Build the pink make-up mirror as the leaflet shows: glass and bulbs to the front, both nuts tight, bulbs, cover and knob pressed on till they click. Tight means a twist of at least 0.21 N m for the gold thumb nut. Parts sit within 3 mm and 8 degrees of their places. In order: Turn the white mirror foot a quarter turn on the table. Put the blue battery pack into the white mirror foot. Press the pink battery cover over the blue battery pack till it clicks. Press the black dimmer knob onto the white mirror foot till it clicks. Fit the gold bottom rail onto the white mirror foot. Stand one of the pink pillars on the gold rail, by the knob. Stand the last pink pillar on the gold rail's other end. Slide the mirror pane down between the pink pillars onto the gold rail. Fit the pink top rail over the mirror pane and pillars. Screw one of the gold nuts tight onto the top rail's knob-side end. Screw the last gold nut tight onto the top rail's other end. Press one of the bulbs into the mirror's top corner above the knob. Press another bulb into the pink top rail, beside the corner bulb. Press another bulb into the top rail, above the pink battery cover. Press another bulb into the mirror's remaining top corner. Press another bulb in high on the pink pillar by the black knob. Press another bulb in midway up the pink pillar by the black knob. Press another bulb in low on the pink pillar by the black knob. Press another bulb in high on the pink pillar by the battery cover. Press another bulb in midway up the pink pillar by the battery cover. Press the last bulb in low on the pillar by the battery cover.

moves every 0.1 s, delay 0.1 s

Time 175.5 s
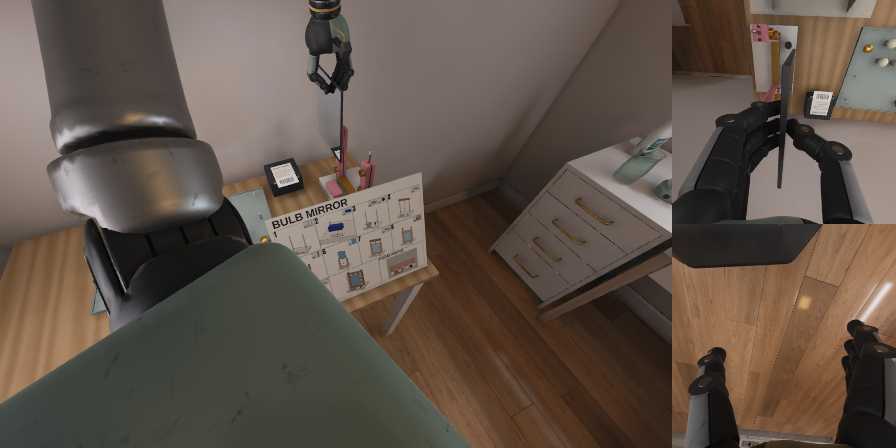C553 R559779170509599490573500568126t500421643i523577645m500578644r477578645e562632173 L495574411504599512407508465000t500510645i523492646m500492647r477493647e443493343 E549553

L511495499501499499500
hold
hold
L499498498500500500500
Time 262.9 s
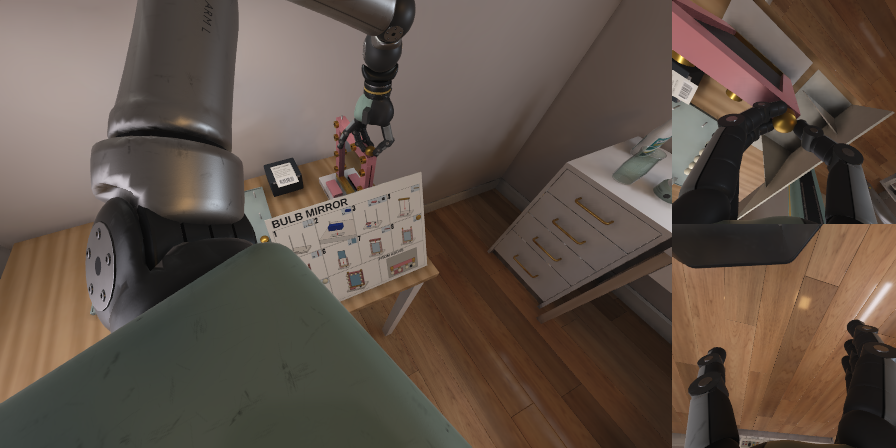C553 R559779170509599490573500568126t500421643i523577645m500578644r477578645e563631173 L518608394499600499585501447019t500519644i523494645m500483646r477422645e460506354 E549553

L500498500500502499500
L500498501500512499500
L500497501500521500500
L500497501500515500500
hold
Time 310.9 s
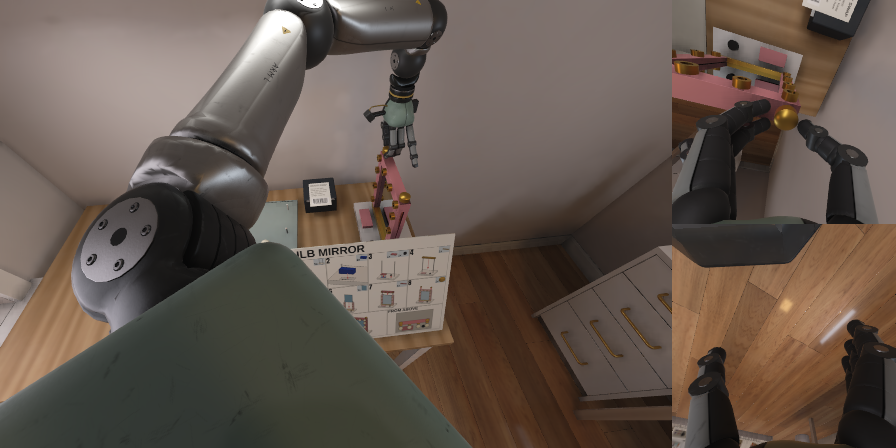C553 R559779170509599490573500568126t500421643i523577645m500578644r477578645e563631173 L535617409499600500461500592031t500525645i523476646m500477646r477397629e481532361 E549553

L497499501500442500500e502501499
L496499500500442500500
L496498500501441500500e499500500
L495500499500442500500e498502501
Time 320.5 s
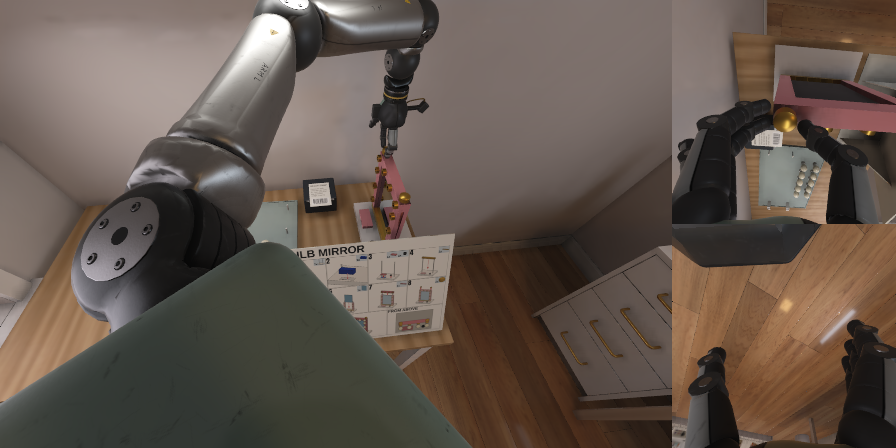C553 R559779170509599490573500568126t500421643i523577645m500578644r477578645e562632173 L532618408499600500509500400031t500525645i523476646m500476647r477397629e477533362 E549553

L499499499500503500500t500495500i500504500m500505500
L499499499500503500500m500505500
L500499499500503500500t500495500i500504500m500505500
L500499499500504500500t500501500i500504501m500501500
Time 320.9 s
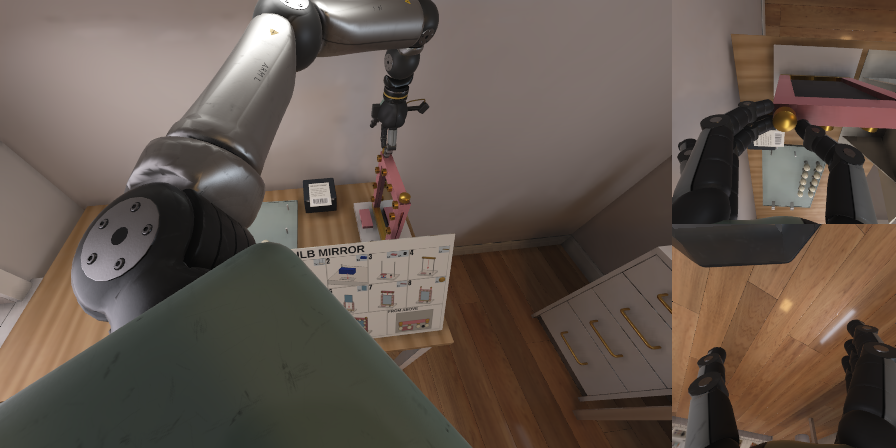C553 R559779170509599490573500568126t500421643i523577645m500578644r477578645e562632173 L532618408499600500505500400023t500522645i523480646m500481647r477397629e477533362 E549553

L499500499500506500500t500501500i500504501
L499499499500507500500i500505500
L500499499500510500500i500506500
L500499500500515500500i500506500
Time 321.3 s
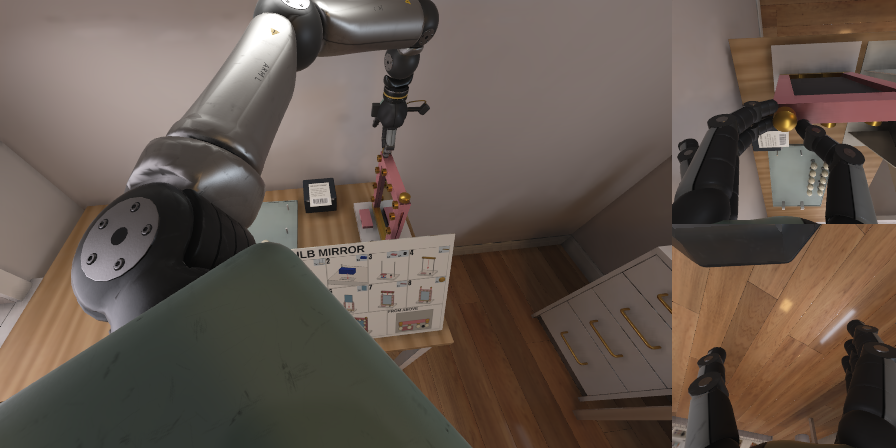C553 R559779170509599490573500568126t500421643i523577645m500578644r477578645e562632173 L532618408499600500496499400024t500523645i523485647m500481647r477397629e477532362 E549553

L500499500500532500500i500505500
L501499501500549500500i500506500
L502499501500557500500i500503500e508490495
L502498501500558500500t500495498i500503498m500505498r500501501
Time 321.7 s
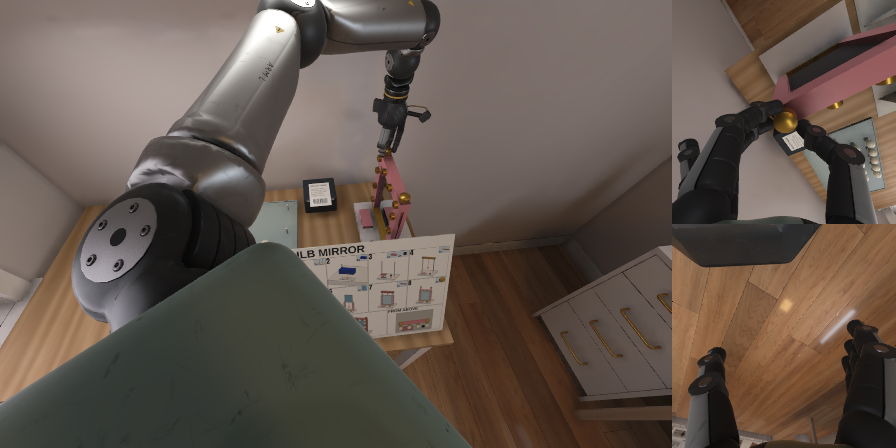C553 R559779170509599490573500568126t500421643i523577645m500578644r477578645e562632173 L533618409499600499443499418024t500523645i523490647m500481647r477397629e479531361 E549553

L503498500500558500500t500491498i500505497m500508498r500506505
L503499500500558500500t500488496i500507496m500509497
L503499499500558500500r500506505
L503499499500556500500t500488496r500506505e504500498
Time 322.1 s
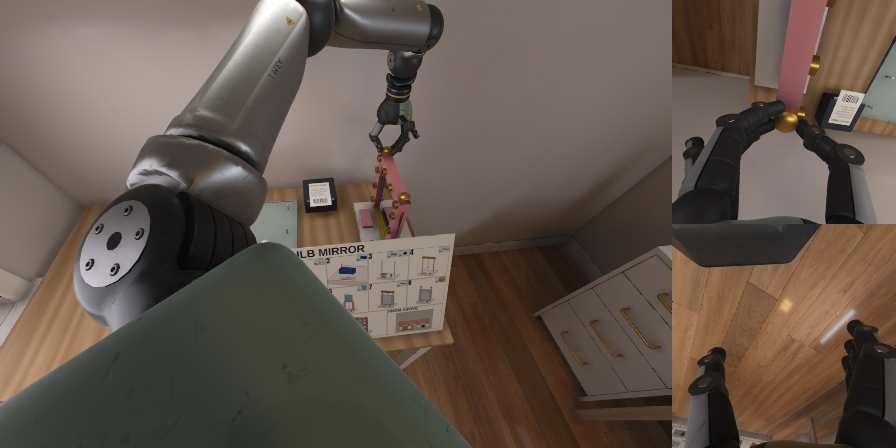C553 R559779170509599490573500568126t500421643i523577645m500578644r477578645e563631173 L534618410498600500400498492021t500522645i523492646m500483646r477402633e482527360 E549553

L503499498500557500500i500506498r500506505e503504500
L503499497500558500500r500507505
L503499497500558500500e502500499
L503499496500558500500e501505501
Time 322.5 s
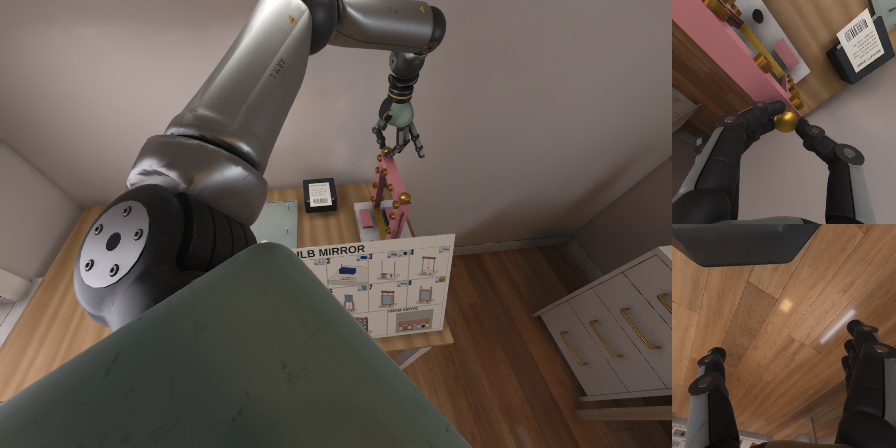C553 R559779170509599490573500568126t500421643i523577645m500578644r477578645e563631173 L535618409499600500429499571021t500522645i523492646m500483646r477410639e483526359 E549553

L502499496500558500500r500503502e501504501
L502499496500559500500r500504502e500501500
L501499495500559500500e500499500
L500499495500558500500e499498500
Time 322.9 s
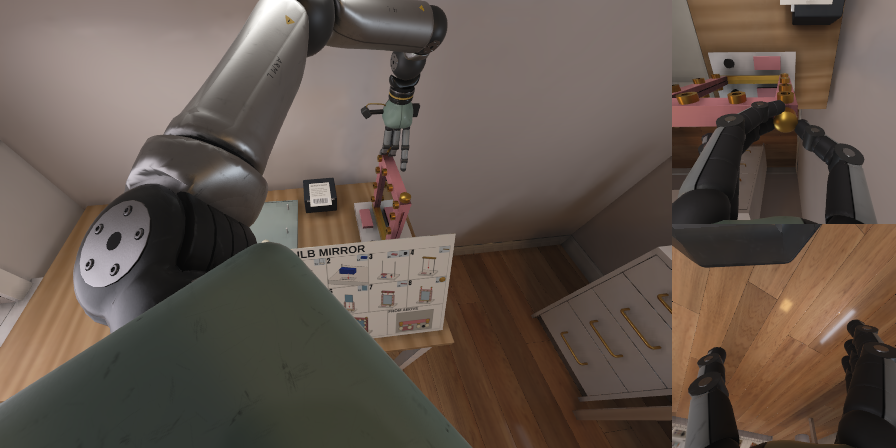C553 R559779170509599490573500568126t500421643i523577645m500578644r477578645e563631173 L535618408499600500510500599021t500521645i523492646m500483646r477414642e482527359 E549553

L500499495500558500500r500503502e498499500
L499499495500559500500r500504502e498501501
L499499496499557500500e499498499
L498499496499557500500e499497499
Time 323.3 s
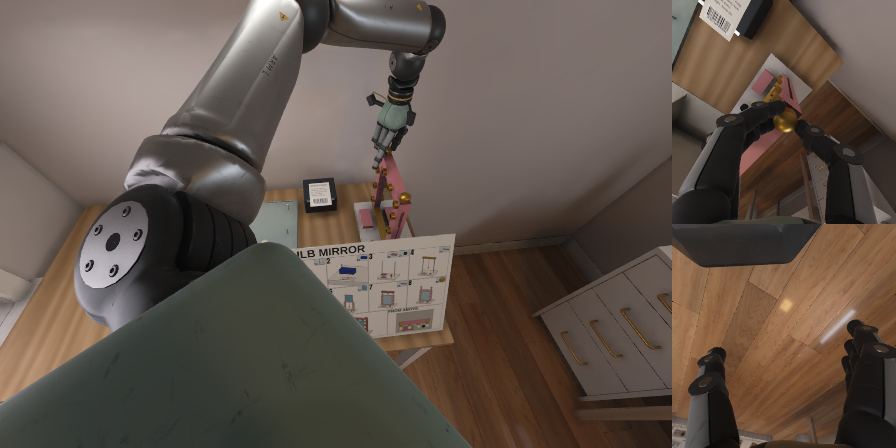C553 R559779170509599490573500568126t500421643i523577645m500578644r477578645e563631173 L534618407499600500588501547021t500521645i523492646m500482646r477419644e480525359 E549553

L498498496500555500500e498499500
L498499497500555500500t500490497m500509497r500502501e498502501
L498499498500556500500
L497499499500556500500e501499500
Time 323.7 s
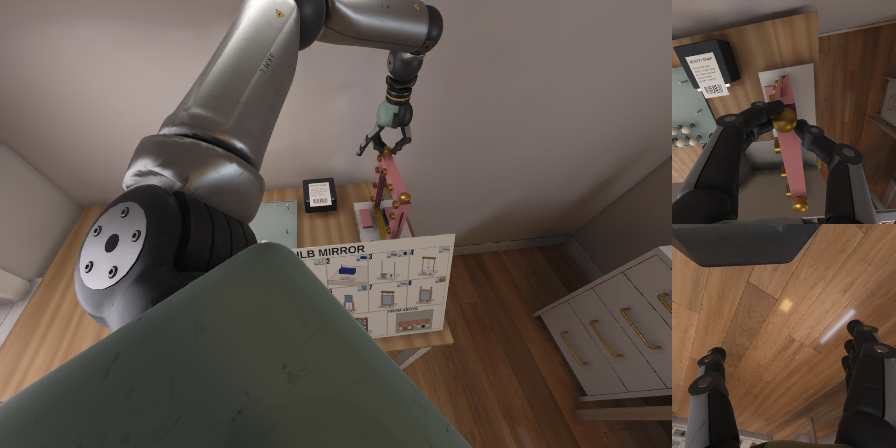C553 R559779170509599490573500568126t500421643i523577645m500578644r477578645e563631173 L533618407499600500597501475021t500520645i523491646m500482647r477420644e479525359 E549553

L498499499500549500500e500503501
L498499499500539500500
L499499499500524500500
L499499498500510500500
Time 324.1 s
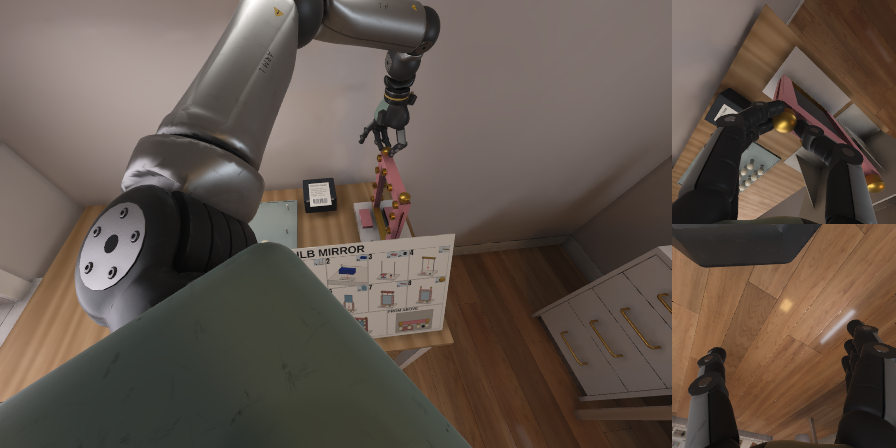C553 R559779170509599490573500568126t500421643i523577645m500578644r477578645e562631173 L532618407499600500561501421021t500520645i523491646m500482647r477421645e478524360 E549553

hold
hold
Lt500493498i500505498m500507498
L499499498499499500500t500498499i500501499m500502499
L499499498499497500500t500501500i500499500m500499500
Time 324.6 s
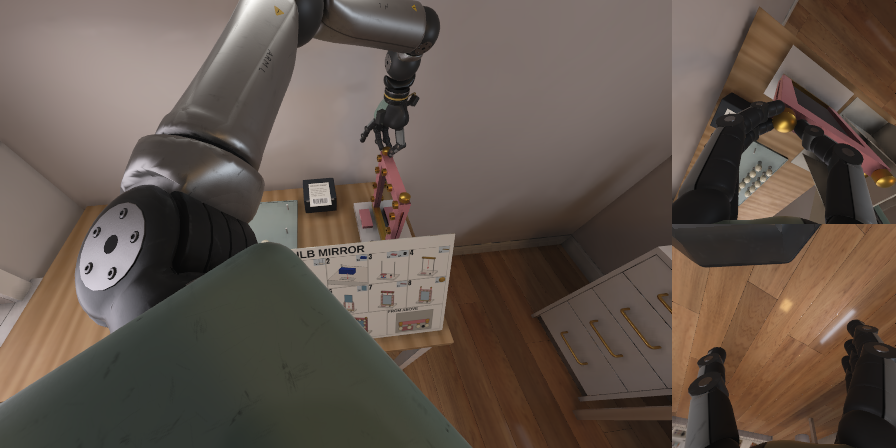C553 R559779170509599490573500568126t500421643i523577645m500578644r477578645e562631173 L532618407499600500558501418021t500520645i523491647m500481647r477421645e478524359 E549553

L499499498500495500500
L500499497501487500500t500501500
L500499497500477500500t500501500i500499500m500499500
L500499497500465500500t500504500i500496500m500497500
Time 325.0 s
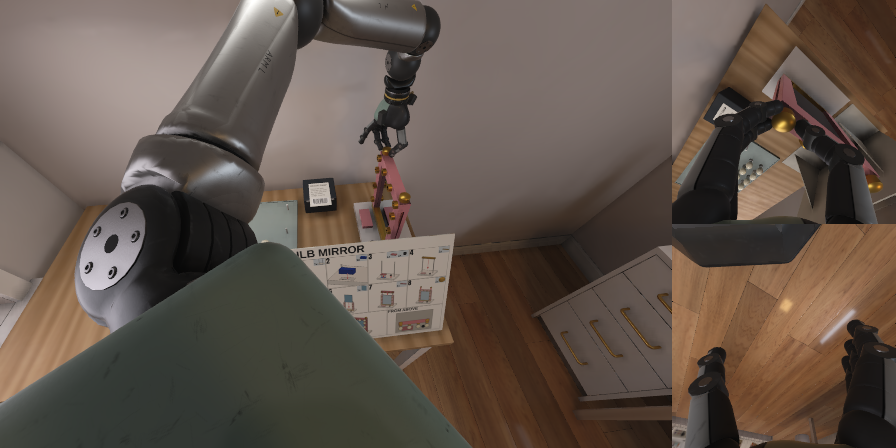C553 R559779170509599490573500568126t500421643i523577645m500578644r477578645e562631173 L532618407499600500573501431025t500522645i523490647m500479647r477421645e478525360 E549553

L500499497500454500500t500506500i500491500m500495500r500491495
L502499497500450500500t500505500i500486500m500496500r500486492
L502499497500450500500t500502500i500487500m500499500r500483489
L503499498500449500500t500499500i500494500m500501500r500488491
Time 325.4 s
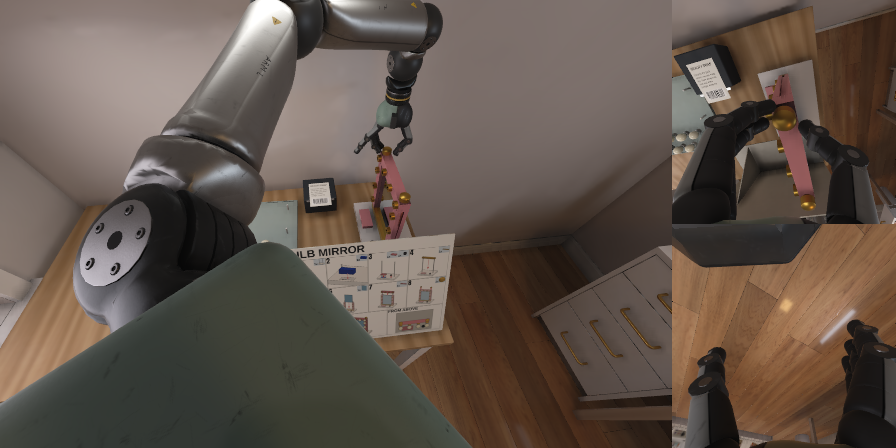C553 R559779170509599490573500568126t500421643i523577645m500578644r477578645e562631173 L533618406499600500599501488034t500527645i523479647m500475647r477411639e478528361 E549553

L502500499500451500500i500499500r500490492
L502499500500458500500e504503499
L501499500501468500500
L500498499501482500500r500498498
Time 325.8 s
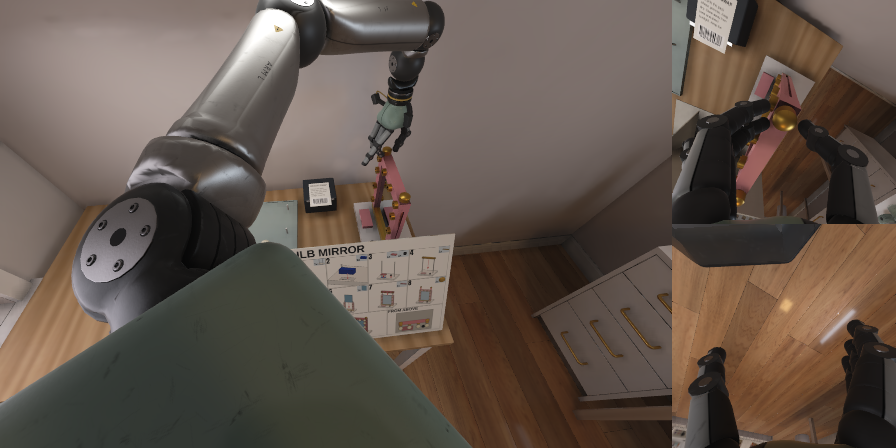C553 R559779170509599490573500568126t500421643i523577645m500578644r477578645e562631173 L534618406499600499585501552032t500526645i523476647m500476647r477399631e479531361 E549553

hold
hold
hold
L500499500499501500500t500497500i500504500m500504500
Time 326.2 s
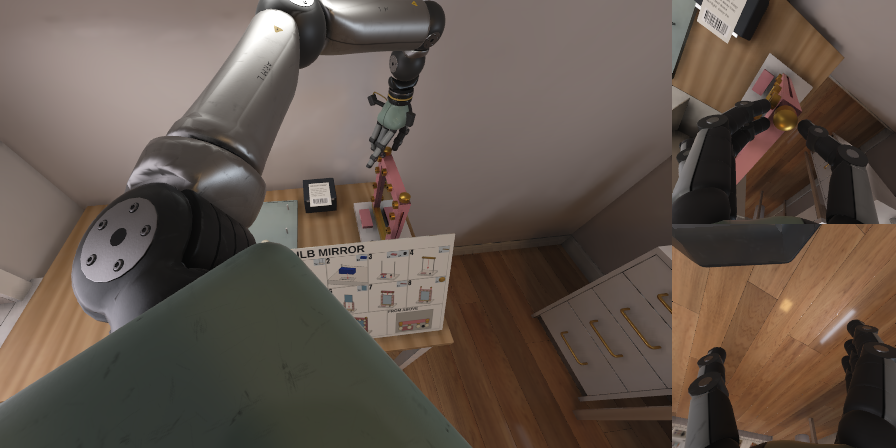C553 R559779170509599490573500568126t500421643i523577645m500578644r477578645e562631173 L534618407499600500580501561032t500525645i523476647m500476647r477398629e479531362 E549553

L500499500499502500500t500495500i500505500m500506500
L500500500500503500500i500505500m500506500
L500500499500503500500t500495500i500505500m500506500
L499499498500503500500t500495500i500505500m500501499
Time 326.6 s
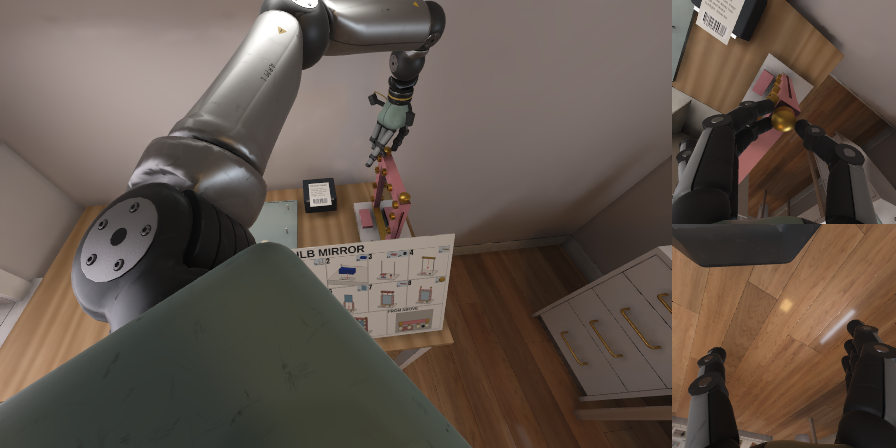C553 R559779170509599490573500568126t500421643i523577645m500578644r477578645e562631173 L535618407499600499581502558023t500521645i523481647m500480647r477398629e480531361 E549553

L499499498500504500500t500495500i500505500
L499499499500506500500t500501500i500505500m500500499
L499499499500507500500i500505500
L499499498500509499500t500497499i500502499m500502499
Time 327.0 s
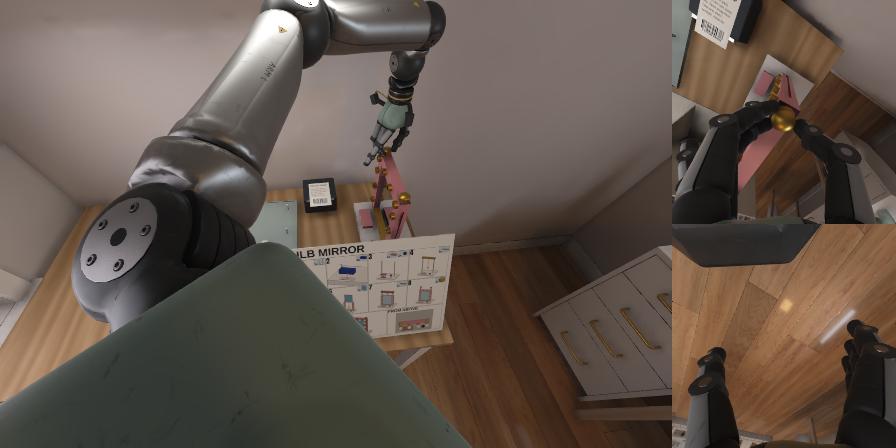C553 R559779170509599490573500568126t500421643i523577645m500578644r477578645e562631173 L534618407498600499585502552023t500520645i523486647m500480647r477398629e480531361 E549553

L498499498500515499500t500492498i500503498m500505499r500503502
L498499499500529500500i500504498r500506505
L497499499500542500500t500491497i500506498m500505499r500506505
L496499499500548500500t500491497m500507498r500506505e501488496
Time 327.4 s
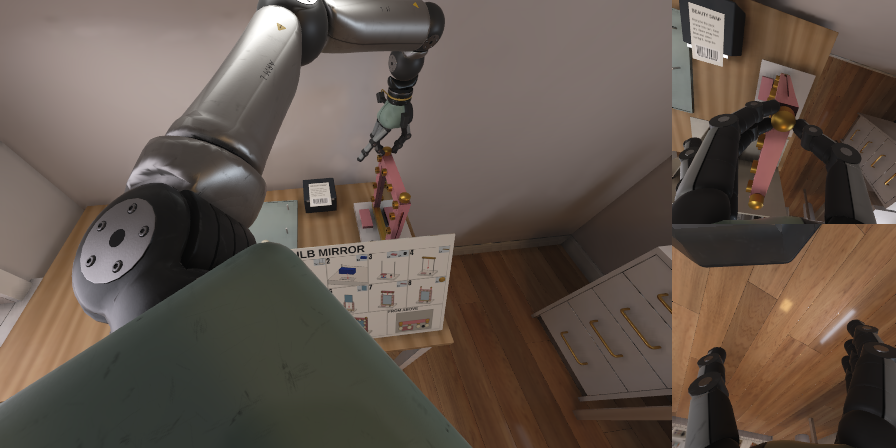C553 R559779170509599490573500568126t500421643i523577645m500578644r477578645e562631173 L534618407499600499598502520021t500519645i523486647m500480647r477402632e479530361 E549553

L496499500501549499500t500491496i500507497m500508497r500506505e501491498
L496499501500549499500t500489496i500508497m500509497r500507504e500497499
L497499502500548499500r500507504e502497499
L498498502501540500500r500507504
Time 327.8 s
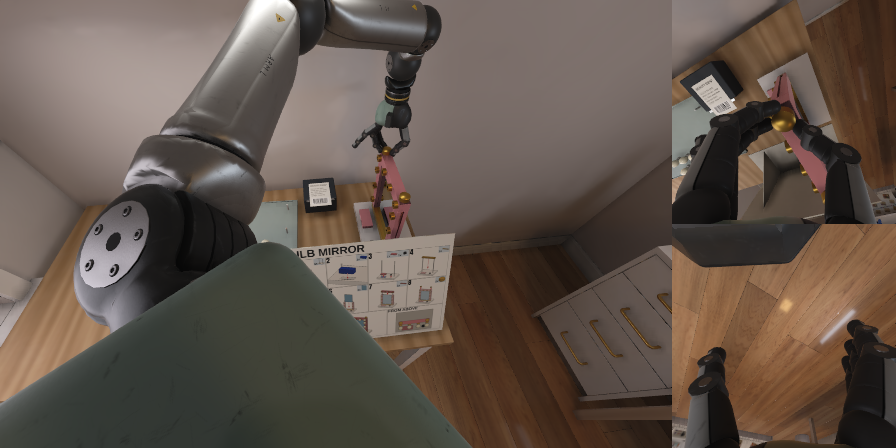C553 R559779170509599490573500568126t500421643i523577645m500578644r477578645e563631173 L533618407499600499586500449020t500519645i523487646m500481646r477410638e478526360 E549553

L498498502501532500500r500506503
L499499501500518500500i500506498r500506503
Lr500505503
L500498501
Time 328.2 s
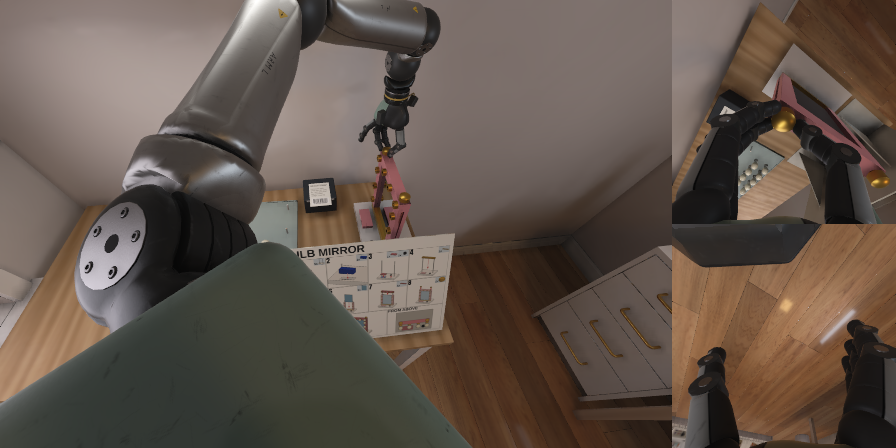C553 R559779170509599490573500568126t500421643i523577645m500578644r477578645e562632173 L532618407498600499560500420020t500519645i523488646m500481646r477417642e479524360 E549553

Lr500503502
Lt500491497i500504498m500506498
Lt500497499i500501499m500502499r500500499
Lt500501500i500499500m500499500r500498499
L500498500500497499500
L500499500500494499500i500499500m500499500
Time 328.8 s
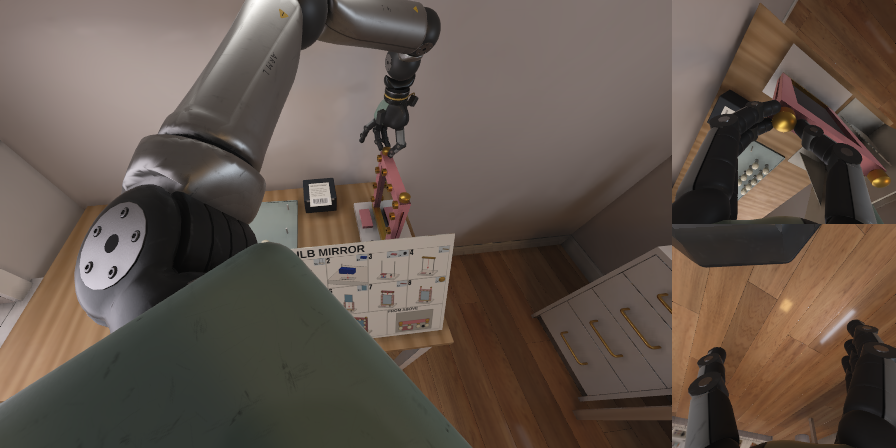C553 R559779170509599490573500568126t500421643i523577645m500578644r477578645e562632173 L532618408498600499560500420023t500521645i523487646m500480646r477419643e479524360 E549553

L500499499500486500500t500500499i500498500m500499500
L500499498501476501500t500502499i500496500m500497500
L501499498501462500500t500505499i500492500m500495500r500493496
L501499497500449500500i500492500m500496500r500488493
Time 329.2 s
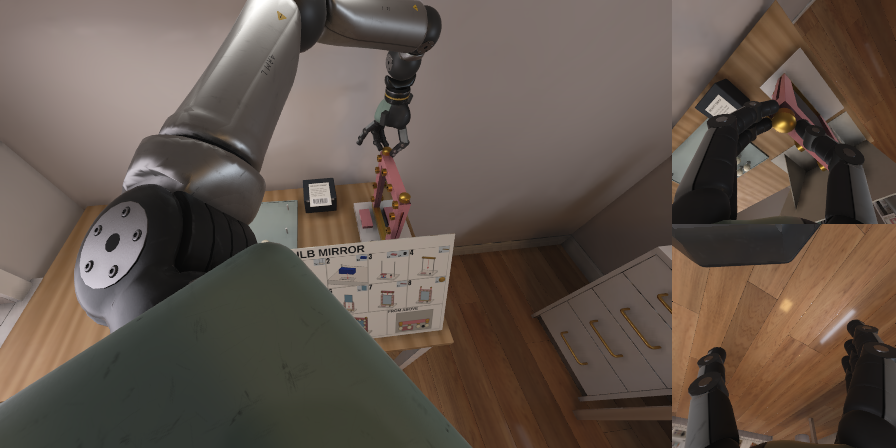C553 R559779170509599490573500568126t500421643i523577645m500578644r477578645e562632173 L533618407499600500585501448028t500523645i523483646m500477646r477416642e478526360 E549553

L502499497500444500500t500503500m500499500r500485490
L503499498500443500500t500501500m500501500r500488491
L503499499500442500500r500491493
L502499499500442500500e507505500
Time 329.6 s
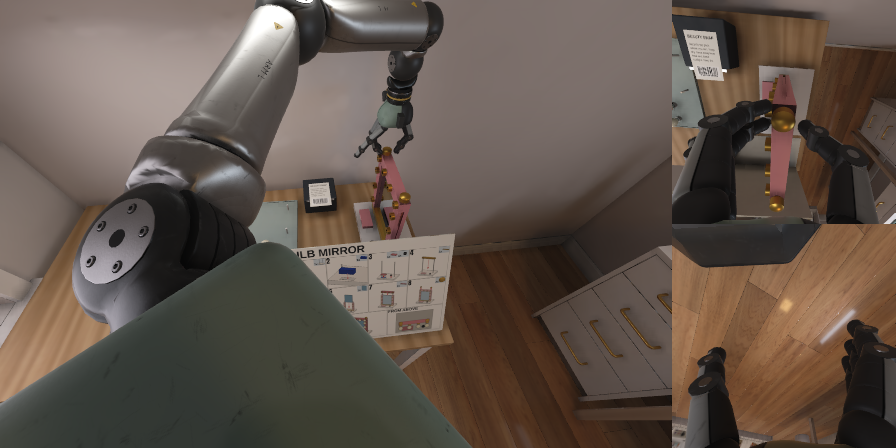C553 R559779170509599490573500568126t500421643i523577645m500578644r477578645e562632173 L534618407499600499598501520032t500526645i523477646m500476646r477402633e478530361 E549553

L502500500500443500500
L502499500500443500500r500499499e509500498
L501499501500443501500
L501498501500443501500e509503498
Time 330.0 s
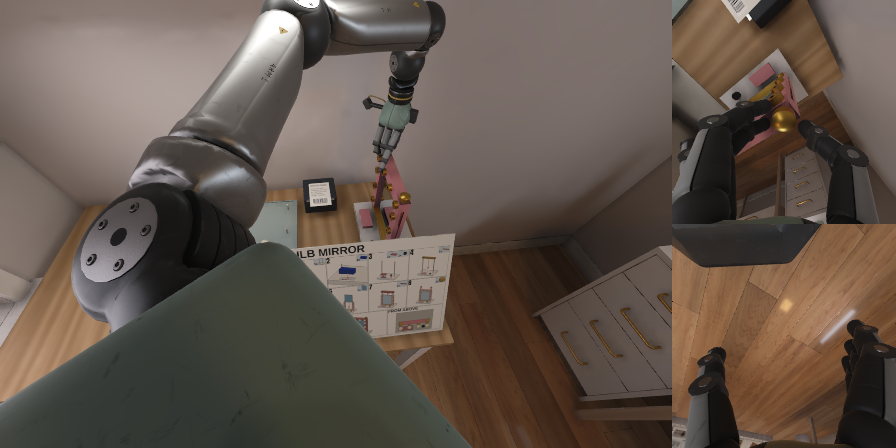C553 R559779170509599490573500568126t500421643i523577645m500578644r477578645e563631173 L535618407499600499548502588032t500526645i523477646m500476646r477398630e480531361 E549553

L500499502500442500500e506502499
L500499503500443500500
L498499502500444500500e505502499
L498500501501445500500
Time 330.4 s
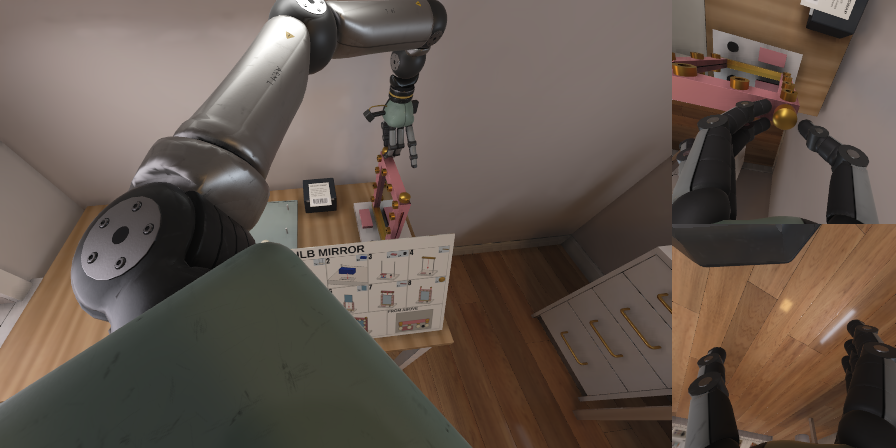C553 R559779170509599490573500568126t500421643i523577645m500578644r477578645e562631173 L536618409499600499464501593032t500526645i523477646m500476646r477398629e482533361 E549553

L498498501501454500500e503498499
L498499500500466500500
L499498499500483500500
L498500499500494500500
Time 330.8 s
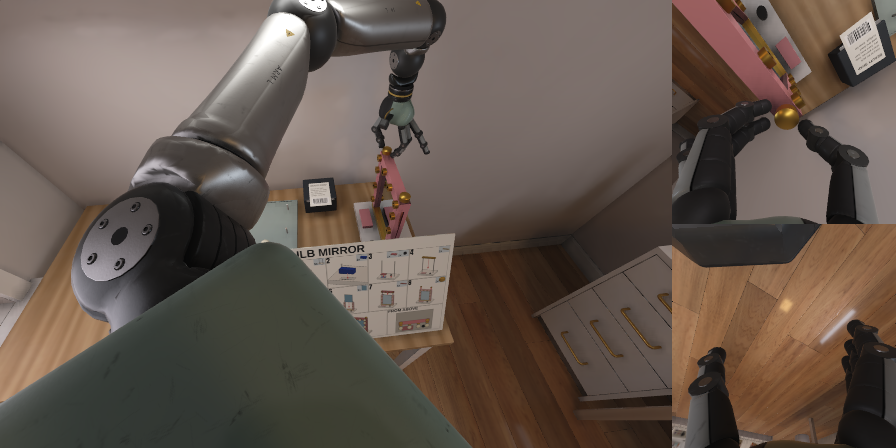C553 R559779170509599490573500568126t500421643i523577645m500578644r477578645e563631173 L535618410499600499416500555031t500526645i523477646m500476646r477398629e482532361 E549553

L499499499
hold
Lt500499500m500501500
L499499499t500496500i500504500m500505500
L498500499
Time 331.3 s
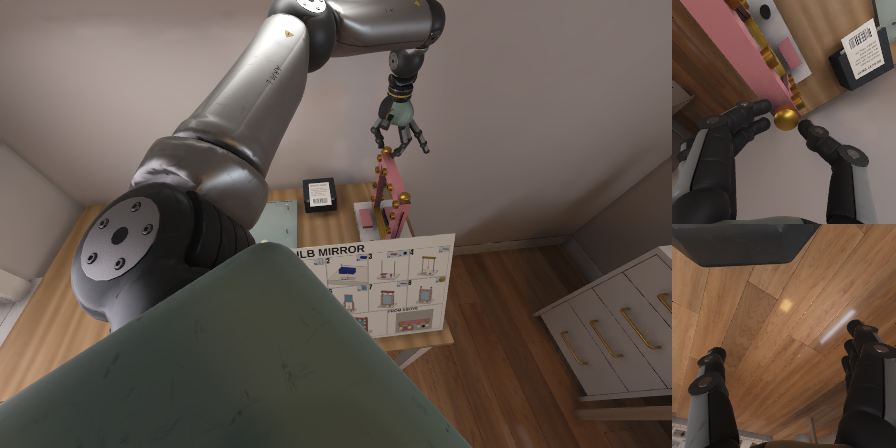C553 R559779170509599490573500568126t500421643i523577645m500578644r477578645e563631173 L535618410499600499416500554031t500526645i523477646m500477646r477398629e482532361 E549553

Lt500496500m500505500
Lt500496500i500504500m500505500
L499499498t500496500m500505500
Lt500501500i500504500m500499500
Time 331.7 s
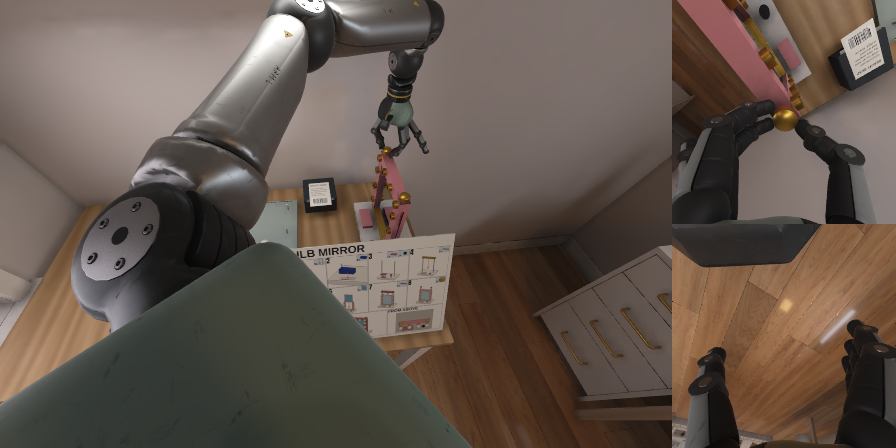C553 R559779170509599490573500568126t500421643i523577645m500578644r477578645e563631173 L535618410499600499416500554022t500521645i523482646m500482647r477398629e482532361 E549553

Li500504500
Li500504501m500499500
Li500504501
Li500505500
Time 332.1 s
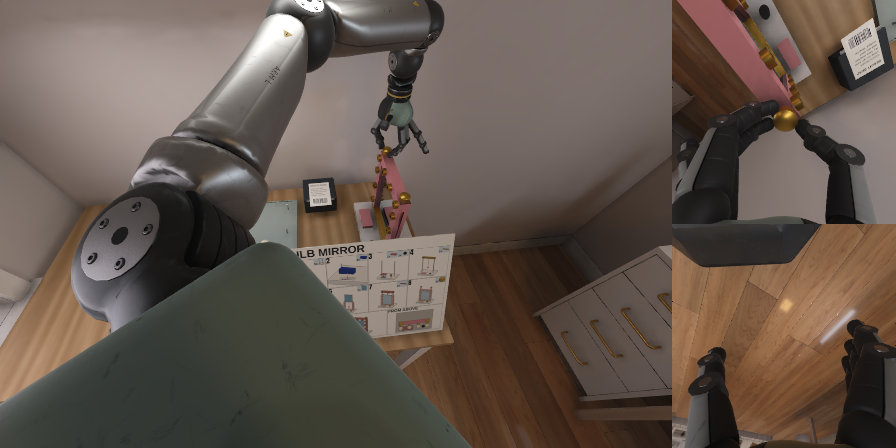C553 R559779170509599490573500568126t500421643i523577645m500578644r477578645e563631173 L535618410499600499416500554024t500523645i523486646m500481647r477398629e481532361 E549553

Lt500499500i500501499m500502499
Lt500490497i500507497m500508497r500502502
Lt500485495i500510495m500512496r500505504
Lt500485494i500511495r500506505
Lt500484493i500513494m500513495r500506505
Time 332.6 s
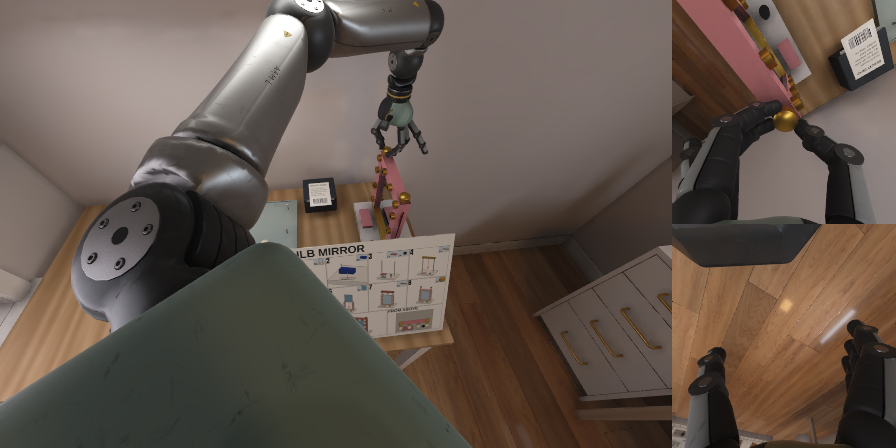C553 R559779170509599490573500568126t500421643i523577645m500578644r477578645e563631173 L535618410499600499416500554019t500520644i523489646m500483646r477401632e481532361 E549553

Lt500481492i500515494m500516494r500506505
Lr500507505
Lt500480492m500517494r500507504
Lt500480491i500515493r500507504
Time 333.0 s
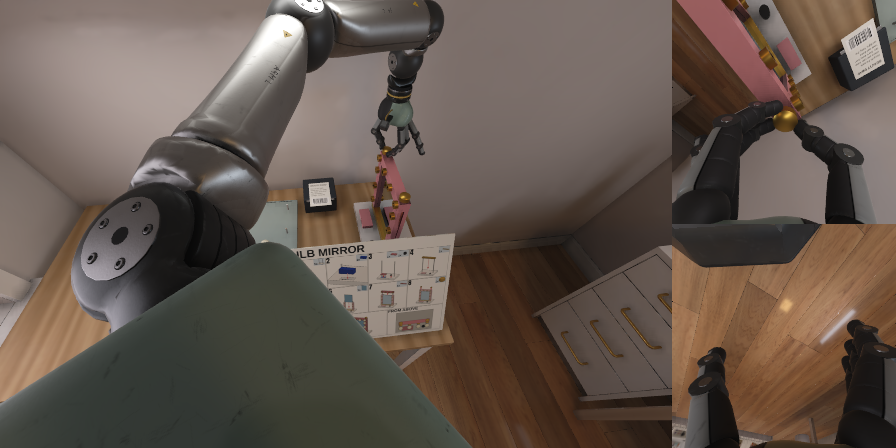C553 R559779170509599490573500568126t500421643i523577645m500578644r477578645e563631173 L535618410499600499416500554018t500520644i523490646m500484646r477409638e481533361 E549553

L498498498t500479491i500516493r500507504
Lm500518493r500507504
Lt500477490i500518492m500519492r500507504
Lt500475488i500520490m500522491r500506503
